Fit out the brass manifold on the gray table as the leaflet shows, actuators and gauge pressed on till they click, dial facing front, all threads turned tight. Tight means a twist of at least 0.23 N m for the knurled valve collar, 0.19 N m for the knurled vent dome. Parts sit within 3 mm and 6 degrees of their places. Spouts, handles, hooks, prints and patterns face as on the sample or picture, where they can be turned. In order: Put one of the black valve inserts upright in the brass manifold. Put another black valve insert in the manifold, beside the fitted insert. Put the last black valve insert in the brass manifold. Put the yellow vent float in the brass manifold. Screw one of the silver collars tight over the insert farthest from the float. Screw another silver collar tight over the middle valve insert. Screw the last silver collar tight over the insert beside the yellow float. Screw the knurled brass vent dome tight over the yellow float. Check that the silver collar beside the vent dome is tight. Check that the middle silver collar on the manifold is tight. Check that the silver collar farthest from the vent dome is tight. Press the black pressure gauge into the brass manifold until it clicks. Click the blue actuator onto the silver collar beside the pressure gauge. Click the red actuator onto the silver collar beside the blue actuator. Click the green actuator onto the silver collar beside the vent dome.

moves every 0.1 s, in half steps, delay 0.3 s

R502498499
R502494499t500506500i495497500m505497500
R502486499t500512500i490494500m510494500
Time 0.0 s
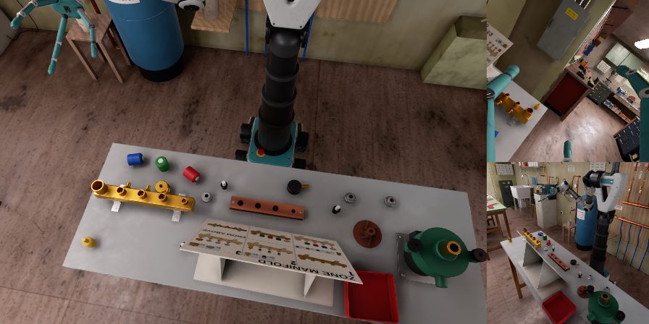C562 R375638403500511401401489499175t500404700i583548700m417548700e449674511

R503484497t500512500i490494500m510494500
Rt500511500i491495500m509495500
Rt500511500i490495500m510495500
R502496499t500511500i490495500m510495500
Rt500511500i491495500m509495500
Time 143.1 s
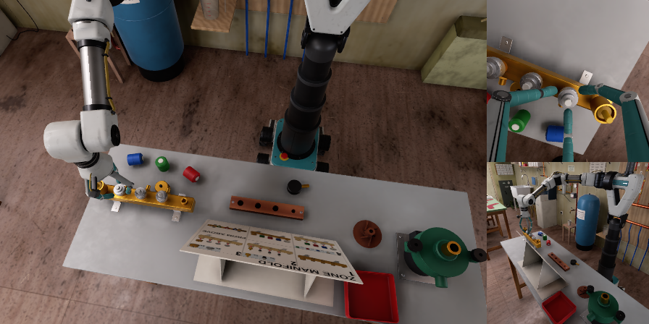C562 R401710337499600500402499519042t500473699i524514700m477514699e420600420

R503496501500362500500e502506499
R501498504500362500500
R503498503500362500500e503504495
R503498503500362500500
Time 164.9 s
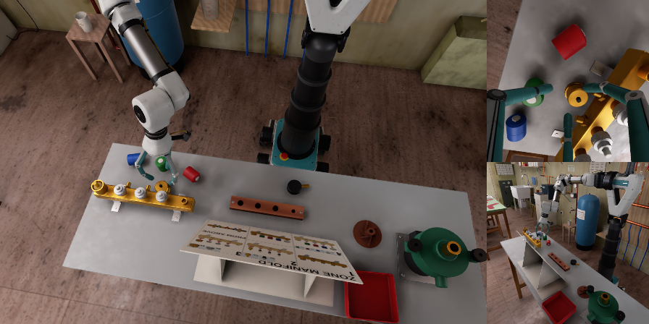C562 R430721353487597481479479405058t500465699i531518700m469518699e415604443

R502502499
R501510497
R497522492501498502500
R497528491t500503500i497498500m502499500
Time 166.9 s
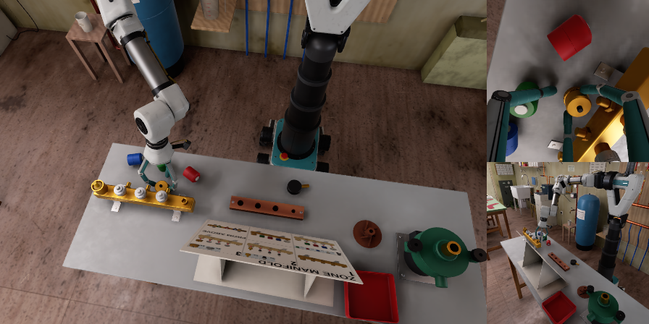C562 R428729351487598482480480404045t500472699i526515700m475515700e416607437

R529496524i499497499
R526496523t500497500i503499499m501500498
Rt500492500i507502499m495503499
R509498508498502501500m493504499
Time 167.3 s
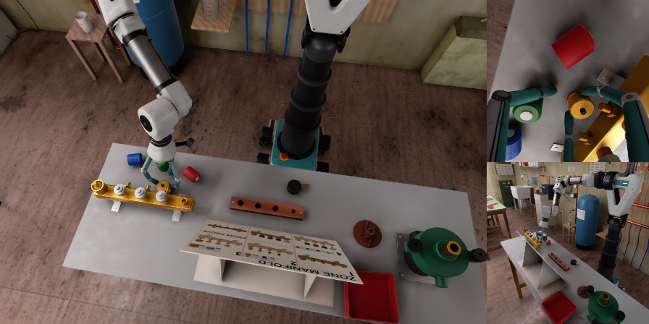C562 R431729353487598482480480404045t500472699i524517700m475516700e415607439

Ri504502500m494502500
R501498502499504498500m497499500
R499496498505504496500
R497494492510506492500
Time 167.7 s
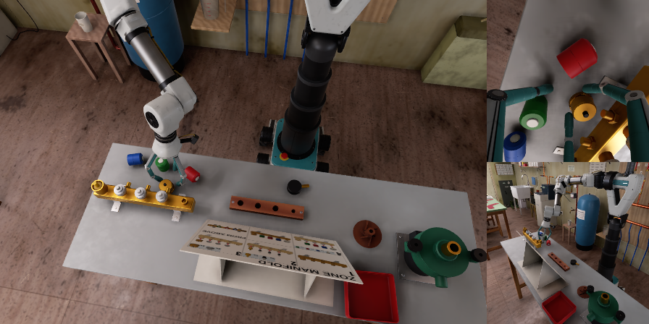C562 R434729356487597482479479404057t500465699i530518699m471519699e415607440

R494492483518508486500
R492492477523512482500
R493492479523512482500
R499492484518510486500t500502500i498499500m502499500
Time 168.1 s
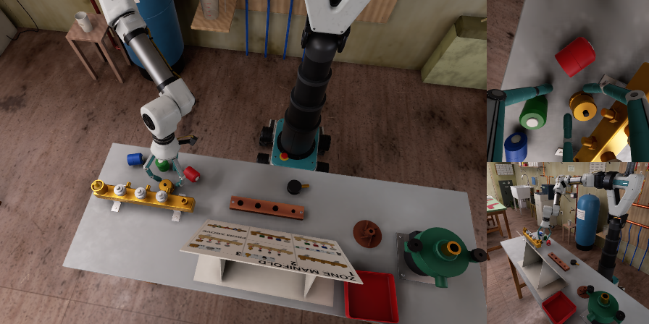C562 R433728355489598485476483404058t500464699i530518699m469518699e415607439

R502494493512506492500t500505500i496498500m504498500
R501494497
Rt500505500i496498500m503498500
R503496501500502500500t500505500i496497500m503498500
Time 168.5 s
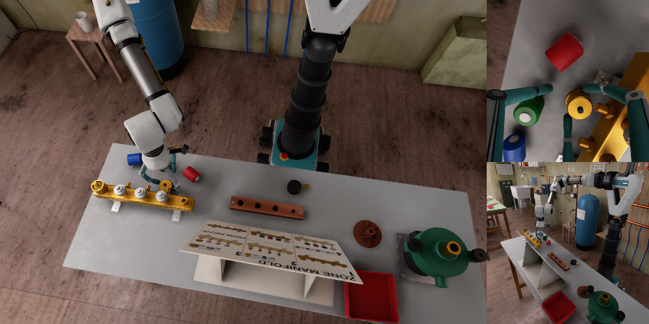C562 R433728352499600498469498405056t500465699i530518699m470517699e417606431

R503498501t500505500m503498500
Rt500505500i497498500m504498500
Rt500505500i496498500m499501500
Rt500504500i500501500
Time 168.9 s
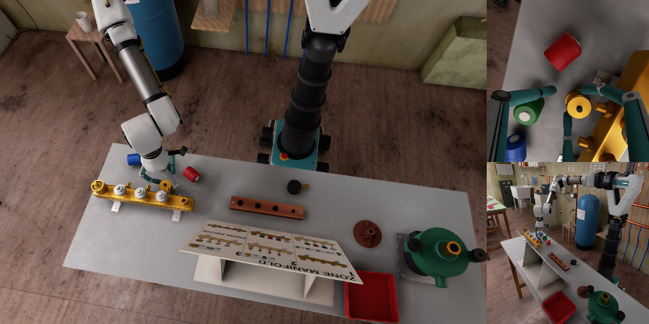C562 R433728352500600500468500405045t500472699i525514699m473515699e418606429

Rt500504500
Rt500504500i501501500
Rt500504500
Rt500504500
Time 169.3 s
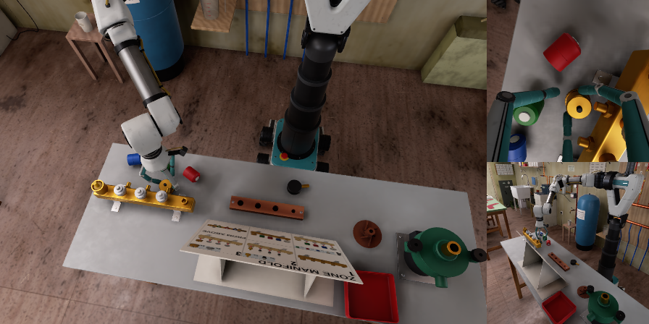C562 R433728352500600500467500406041t500478699i524513699m472515699e418606429

Rt500504500
Rt500504500
Rt500504500
Rt500504500
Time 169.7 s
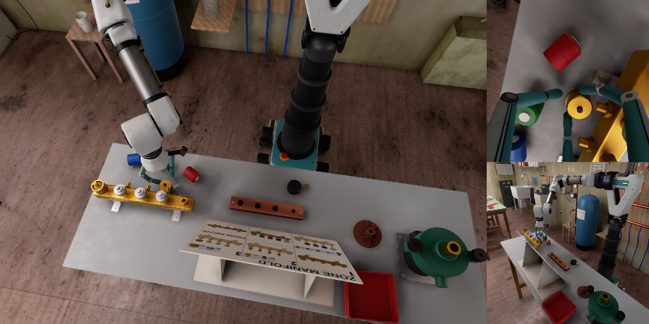C562 R433728352500600500467500406038t500484699i524514699m472515699e418606429

Rt500504500
Rt500504500
Rt500504500
Rt500504500
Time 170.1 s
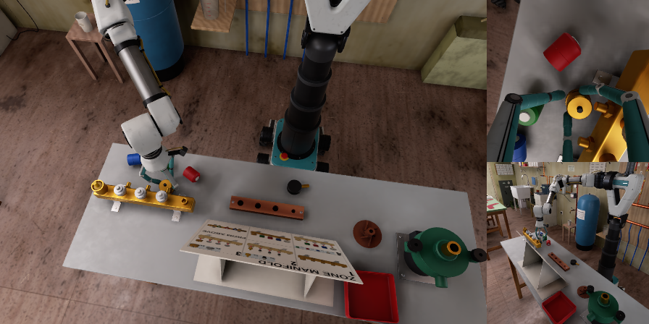C562 R433728352500600500467500406035t500489699i524514699m472515699e418606429

Rt500504500
Rt500501500
Rt500503499i493496499m506497499
Rt500500501i499500500m500501500
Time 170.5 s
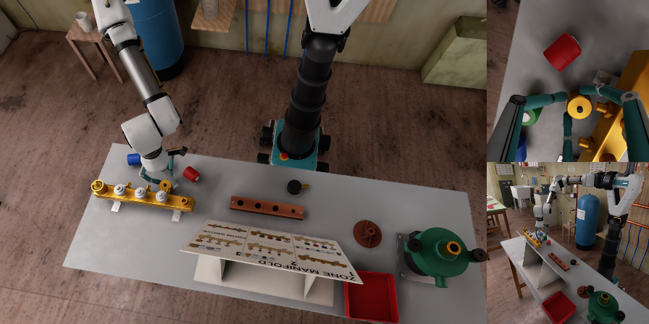C562 R433728352500600500467500406031t500494699i524514699m472515699e418606429

Rt500502500i496498500
Rt500499500i499500500m501500500
Rt500491500i501501500m501500500
Rt500478501i506504500m499501500
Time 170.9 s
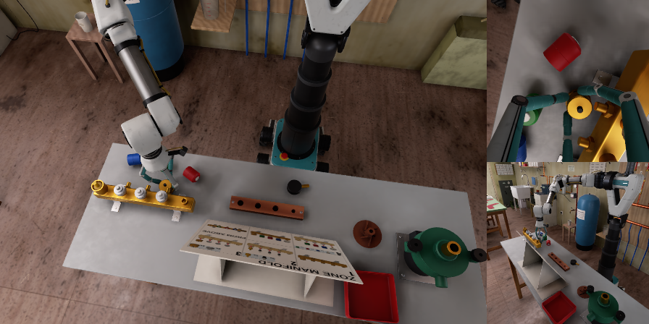C562 R433728352500600500467500406028t500496700i523513699m473515699e418606429

R503498501500502500500t500472500i508505500m497502500
Rt500479500
hold
R503496501500502500500t500497500
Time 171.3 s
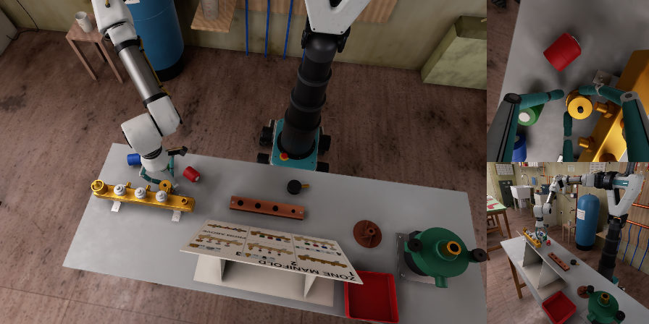C562 R433728352500600500467500406041t500480700i525515699m473516699e418606429

hold
hold
R501498502501502502500
R501498502499502503500
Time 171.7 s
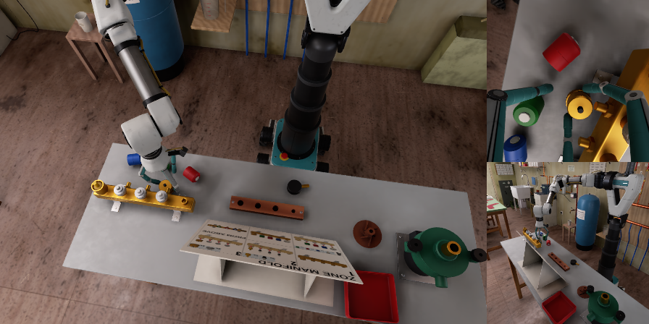C562 R433728352500600500466500406057t500465700i530517699m470517699e418606429

R503496501498496507500
R505494503496490512500
R506492504492482521500e499496503
R506490504490476528500e498500507
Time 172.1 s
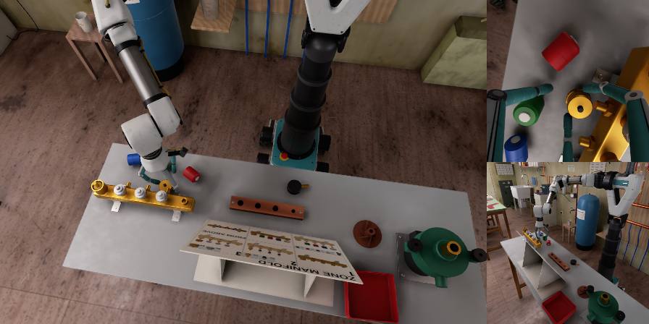C562 R432728352499600500465500406057t500465700i530518699m470517699e418606429

R505488503490472533500e499512509
R505490503492472534500t500501500e500520506
R504494501493476530500t500506499i493496499m506496499
R505498496494480525500t500502500i499499500m501499501
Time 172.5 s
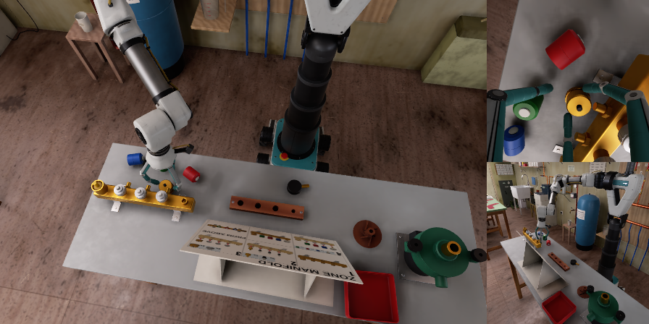C562 R432727352487599495476492403057t500465700i530518699m470517699e417605429

R503502491494486515500t500506499i493496499m507496499
R501506489496490508500t500498501i502502501m498501501
R500510487496492501500t500498500m498501500
R499510485496494501500i504503501m496503501
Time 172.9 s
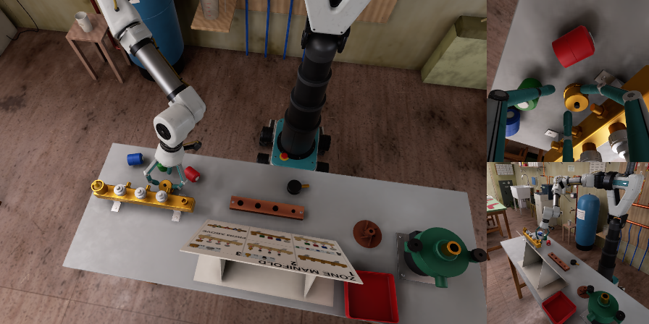C562 R431726351471595488492485401050t500468699i527515699m473516699e417608430

R500508487496496499500i502501500
R501504491496496501500
hold
R502500499
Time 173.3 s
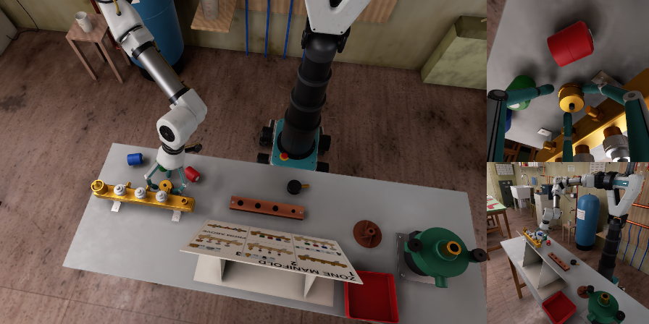C562 R431728348470594485497483401054t500467699i529517700m471516700e418610428

hold
hold
hold
Rt500503500i497498500m503498500
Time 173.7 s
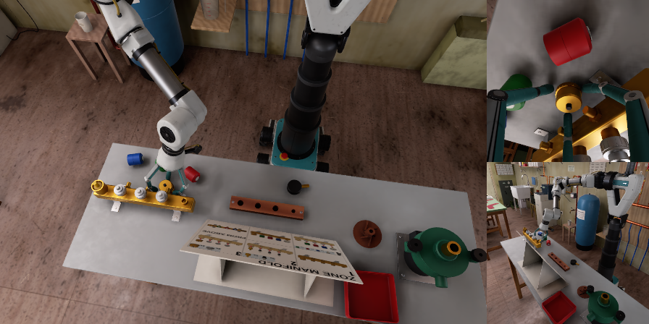C562 R431729347470594483499482402054t500467699i529517700m471517700e418610428

R503496503499502498500t500505500i495497500m505497500
hold
Rt500505500i495497500m505497500
R503498501498502501500t500505500i495497500m501500500
Ri499499499
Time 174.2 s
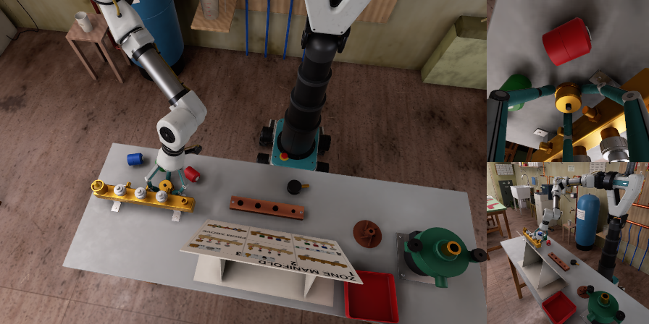C562 R431729347470594483498482402047t500471699i526515700m474515700e418610428

Rt500503499i494497498m507496498
Rt500509497i486491495m517490495
Rt500516495i478487492m525485491
Rt500517495i478487493m525485491
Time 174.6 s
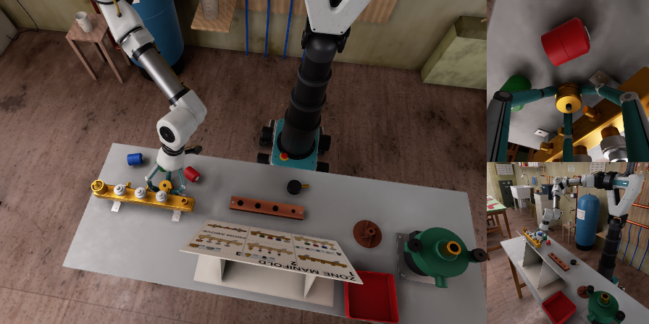C562 R431729347470594483497481402043t500474699i524514699m474515700e418610428

R502494506m525487491
R501486510
R497470518500496500500t500514496
R493452523496492501500i477489492m523487492
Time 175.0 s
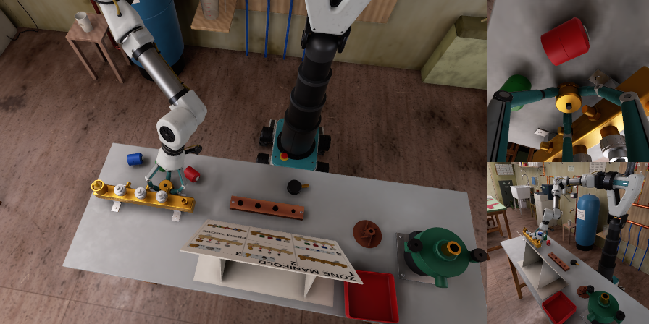C562 R431728347470594483497481402037t500477698i521513699m477513699e418610428

R483432533493486504500
R473420538491480505500
R455412542490472509500
R439412539492466513500
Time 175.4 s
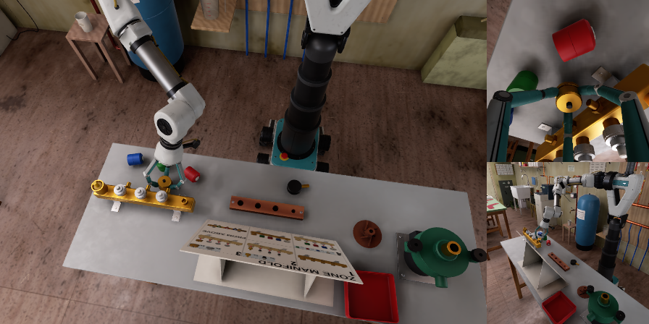C562 R430723350471594481500480402037t500477698i522512699m478513699e417609433

R420418531497464518500
R405426519502464518500
R395432495508462516500
R391438475510462511500i476490492
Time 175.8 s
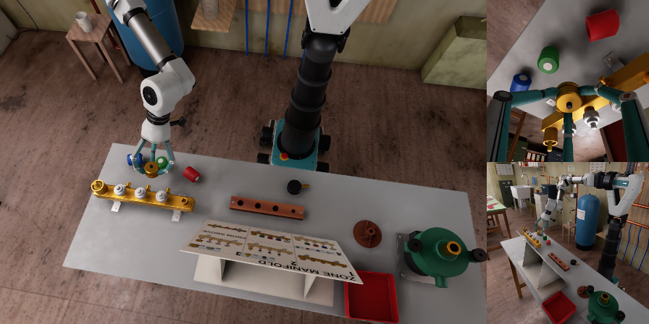C562 R421709356470591471518475405037t500477698i522512699m478513699e414605452

R393448455511460503500
R398460445513462496500
R411476441509464489500
R426492442506468485500
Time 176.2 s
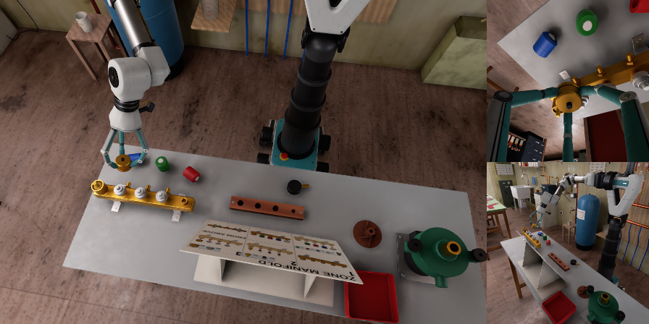C562 R402698354469590468541482411037t500477698i522512699m478513699e414603464

R447506454504474486500e499490439
R464514468501482491500e499492446
R482516483501490496500
R494514496499496498500
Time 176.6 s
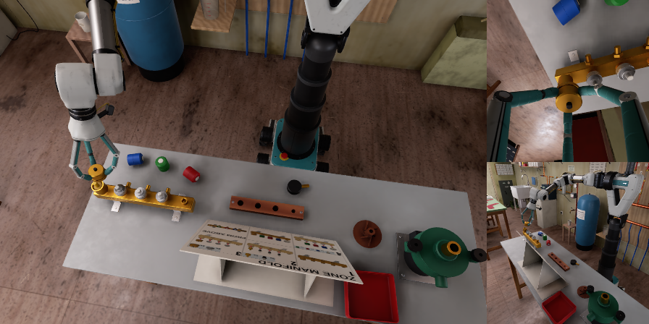C562 R388695344483593468558483420037t500477698i522512699m477513699e414601457

R501506502
R503502503
Ri476491492
hold
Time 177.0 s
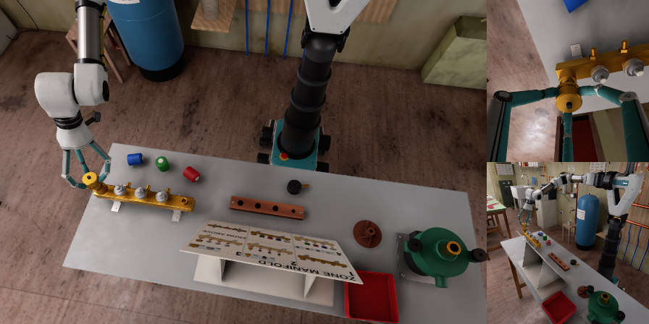C562 R384698341489594467562481424037t500477698i522512699m477513699e414600450

hold
hold
hold
hold
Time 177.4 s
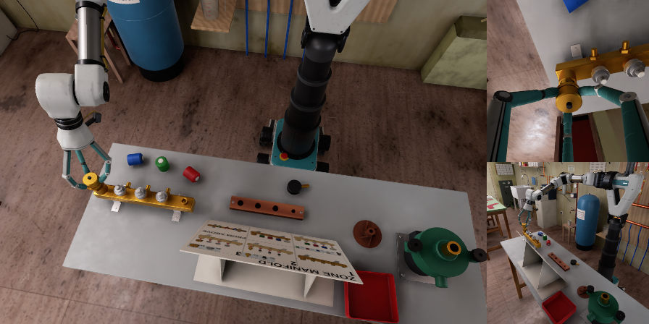C562 R384699341489594467562481424037t500477698i522513699m477513699e414600450

R505496503
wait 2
R503494503
hold
Ri476491492m524488492
R503498501503500497500
R503504501507500496500
R499510498510500492500
R499518498512500492500
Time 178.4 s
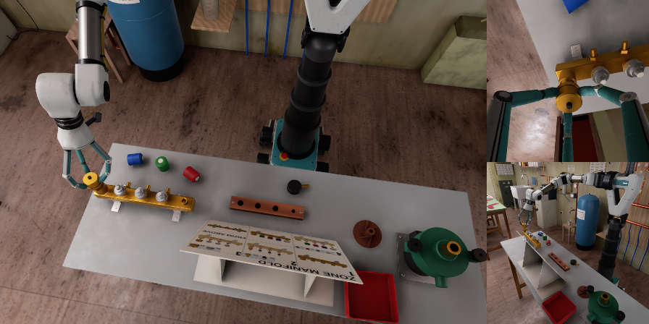C562 R384699341489594467562481424037t500477698i522513699m477513699e414600450

R499520498510500491500
R502520499506500494500
R503516501
R503510503
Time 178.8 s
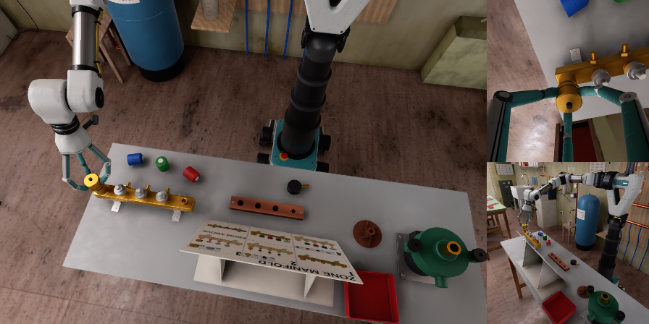C562 R384702341493596473561483423037t500477698i522513699m477513699e414600445

R506506504
Rt500513497i475490492m524489492
hold
hold
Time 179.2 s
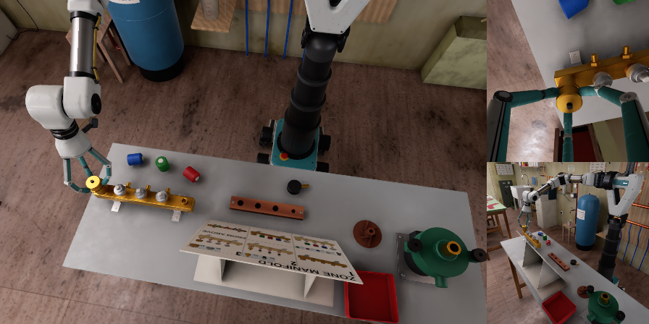C562 R384704341495597475561483422037t500477698i521513699m477513699e415601442

hold
R504498501t500507499i487495497m513494497
Rt500501500i500500501m500500501
Rt500499500i501501500m499500500
R504498501502502499500t500499500i501501500m499501500
R502498499508502497500t500498499i501501499m499501499
R501496497516502497500t500498500i502502500m498502500
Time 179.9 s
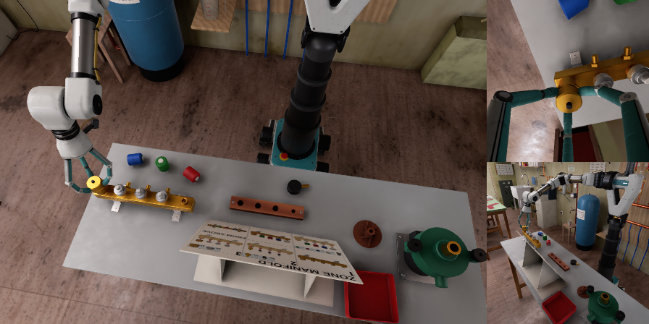C562 R384705341495597475561483422038t500476698i522513700m476514699e415601441

R502494493526500496500t500490501i508504500m493504500e515494419
R503492491534500493500t500490501m494503500
R503492491534500493500
R504492494526494496500
